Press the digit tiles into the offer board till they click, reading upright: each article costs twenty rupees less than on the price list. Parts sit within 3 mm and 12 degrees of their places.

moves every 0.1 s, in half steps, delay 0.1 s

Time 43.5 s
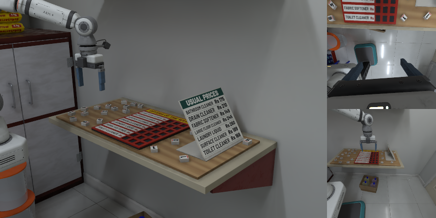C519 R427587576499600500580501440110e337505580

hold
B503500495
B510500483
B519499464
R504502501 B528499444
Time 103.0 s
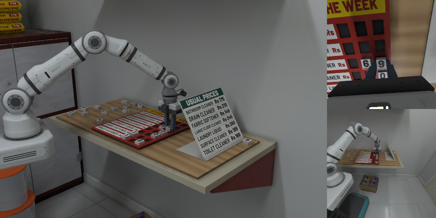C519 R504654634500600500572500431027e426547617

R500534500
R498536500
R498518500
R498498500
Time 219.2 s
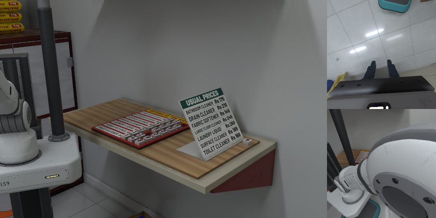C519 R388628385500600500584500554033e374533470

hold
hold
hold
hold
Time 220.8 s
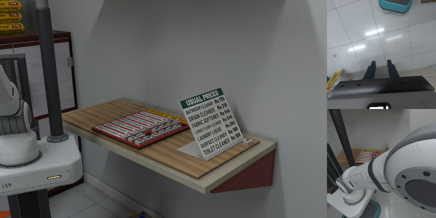C519 R404627385500600500579500561033e384533468

R504500501 B521505590
B524507598
R504502499 B526509603
R502502500 B527511605
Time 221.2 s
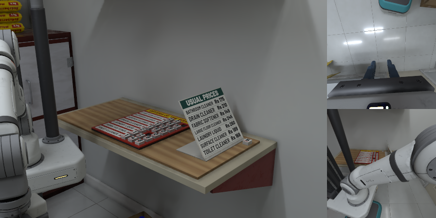C519 R439628389499600500566500576033e404533467

B529515602
B529518596
B527519592
B526524587
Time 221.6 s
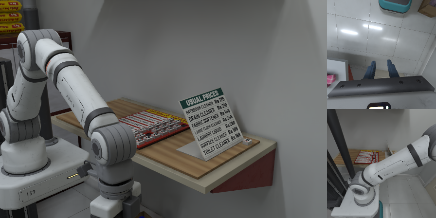C519 R485628405499600500542500591033e430533470

B525528581
B524531580
B523534575
B523537566
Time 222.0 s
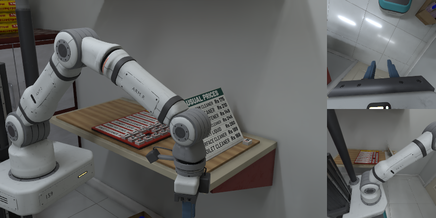C519 R519628428500600500519500598033e450533477

B521540561
B522542552
R500500498 B521544543
B518545535
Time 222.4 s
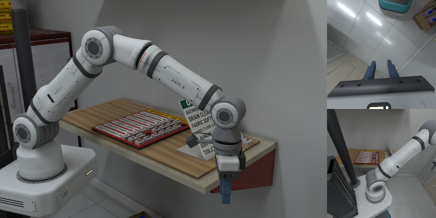C519 R541628449500600500502500600033e463533485

B515546525
R498500500 B511548512
R497500497 B508549500
hold
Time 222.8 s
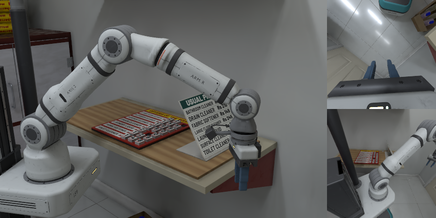C519 R551628461500600499493500600033e470533489

B504550490
R498498500 B503550493
B503550497
B504550501
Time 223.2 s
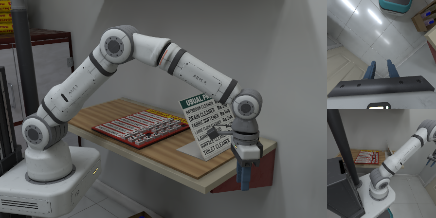C519 R551628460500600500493500600033e470533489

B505550505
B505550506
B506550506
B506551507
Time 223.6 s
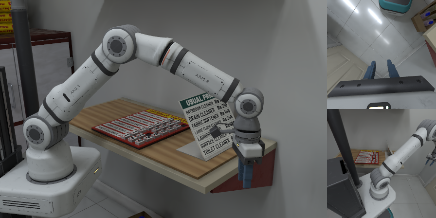C519 R554628464500600500490500600033e472533491

B507551506
B507552505
B508552505
B508553505
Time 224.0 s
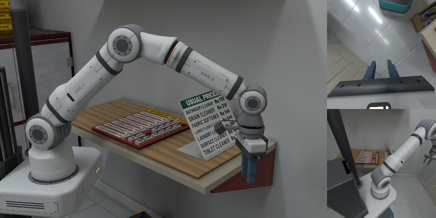C519 R558628471500600500485500599033e475533494

B508553505
B508554505
B508554505
B508555505
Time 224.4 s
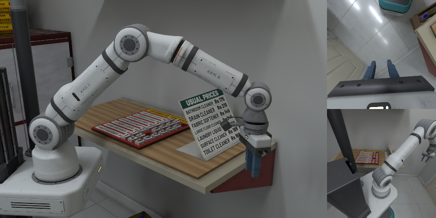C519 R563628479500600500480500598033e479533498

B508555506
B508556506
B508556506
R500500500 B508557507
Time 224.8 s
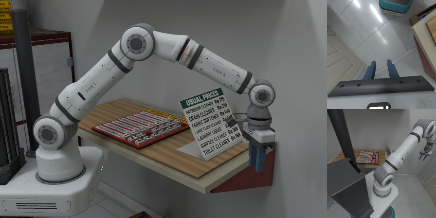C519 R568628487500600500475500597033e483533501

B508558507
B507558506
B507559505
B507559503
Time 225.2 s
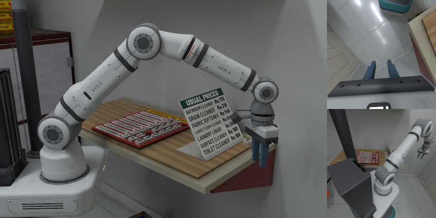C519 R572628496500600500470500595033e487533505

B506560502
B505560501
B505561500
B505562498
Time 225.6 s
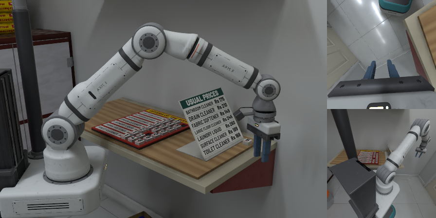C519 R575628503500600500466500594033e490533508

B504562496
B503562494
B503563494
B502563496
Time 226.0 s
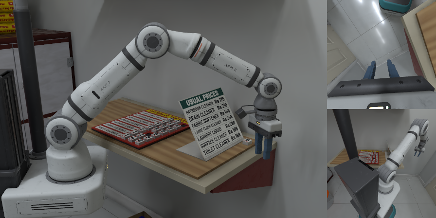C519 R577628506500600499464500593033e491533510

B501563494
hold
hold
hold
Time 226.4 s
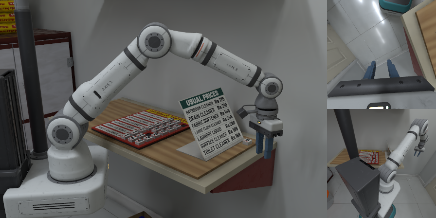C519 R578628506500600499464500593033e492533510

hold
hold
hold
hold
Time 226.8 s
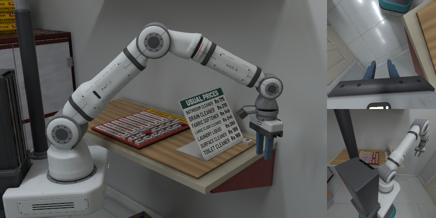C519 R577628505500600500465500594033e491533509

hold
B500500500
hold
hold
hold
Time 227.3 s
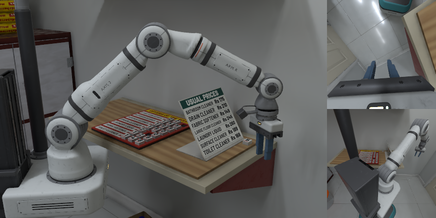C519 R578628505500600500465500594033e492533509

hold
hold
hold
hold
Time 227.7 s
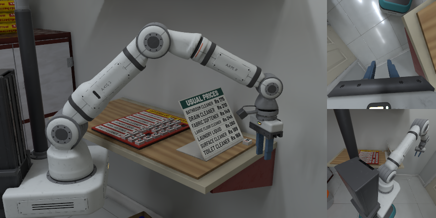C519 R577628505500600500465500594033e492533509

hold
hold
B500500500
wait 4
B500500502
B501500512
B503500528
R500500502 B505500548
R501500504 B507501566
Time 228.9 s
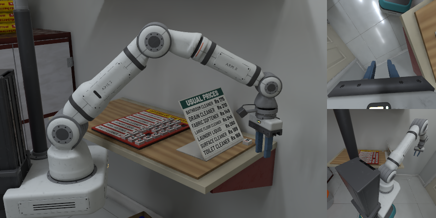C519 R579628513500600500461500592033e493533513

R501500504 B508502580
R499500504 B508504587
B508506587
R500500502 B508508578
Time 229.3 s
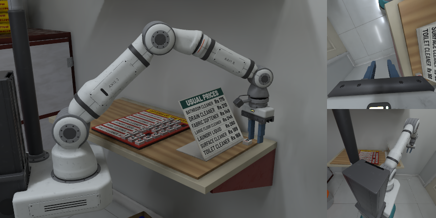C519 R578628546500600500444500583033e494533529

B507511564
R500500498 B505513543
R501500496 B501515521
R501500494
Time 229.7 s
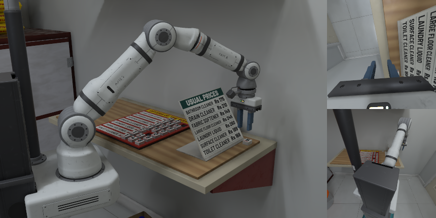C519 R576628568500600499433501574033e494533540

R501498494
hold
hold
hold
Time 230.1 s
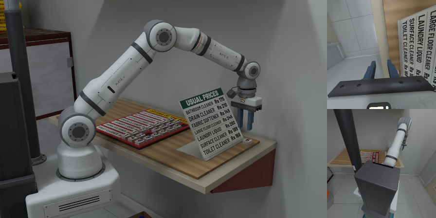C519 R576628567500600499433500574033e495533540

R503506511500484500514 B500500500
R508516527500466500500
R518528546500446500500
R518534552500432500500
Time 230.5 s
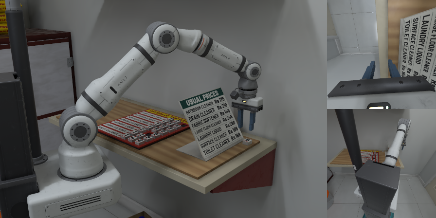C519 R579631572500600499419500558046e498537543

R520534561500420500500
R525542568500414500500
R525542568500412500500
R523536565500412500500
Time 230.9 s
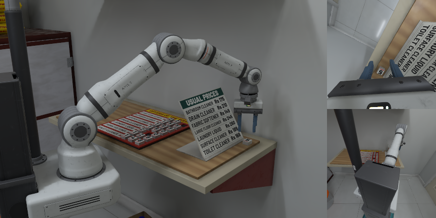C519 R583639585500600500400500503047e503548550

R523518565500414500500
R523506565500416500500
R521522559500422500500
R517550549500434500500
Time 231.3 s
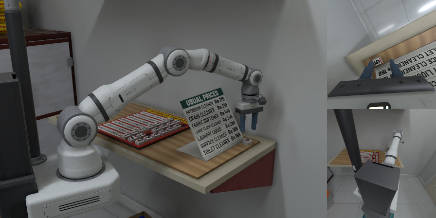C519 R588643598500600500416500446047e507561558

R512556534500454500500
R507538520502474500500
R502518509502488499500
R501510502
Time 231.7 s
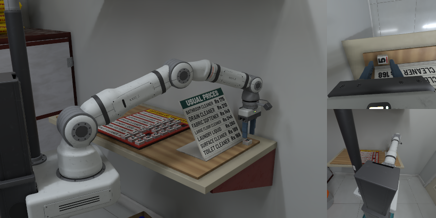C519 R590651603500600500430500428047e510570561

hold
hold
hold
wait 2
R495508495
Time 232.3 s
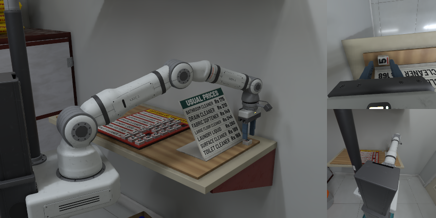C519 R590652603500600500431500428047e510570561

R492516490
R494520492
R499518498
R500516500
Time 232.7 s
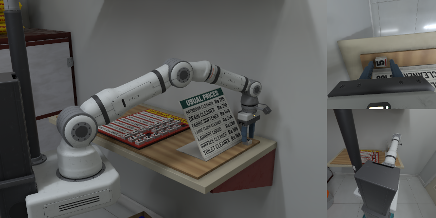C519 R589656602500600500431500428047e510569560

R500510500500500500477
R500506500
R500504500
hold
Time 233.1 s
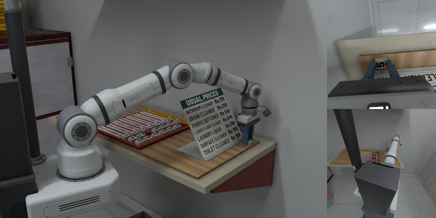C519 R589657602500600500431500428033e510570561

hold
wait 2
R498480500
R498456501
R488422507
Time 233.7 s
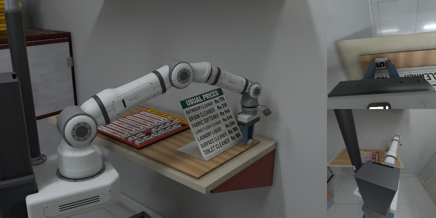C519 R589653602500600500431500428033e509568560

R478404513
R466394521
R457394524
R452402527
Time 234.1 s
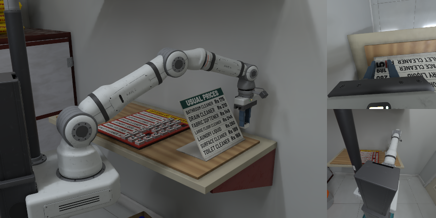C519 R583633606500600500431501428033e503556560

R452410529
R454418530
R454422530
R452428529
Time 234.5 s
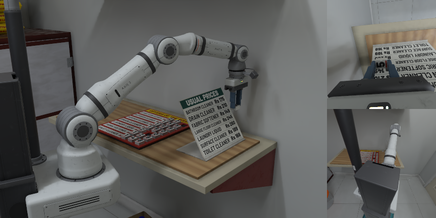C519 R573616612500600500431501428033e495546561

R449432531
R448436535
R448438537
R445442538
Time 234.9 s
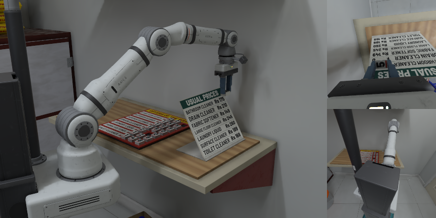C519 R563602619500600500431500428033e488539563

R441450541
R437468546500502502500
R434488550
R439516549
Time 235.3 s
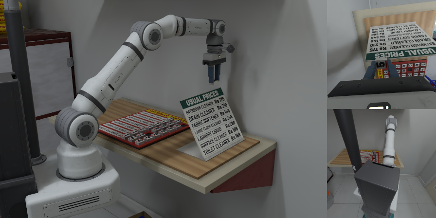C519 R550595629500600500430500429033e481536566

R443538546
R451558541
R458566539
R461570534
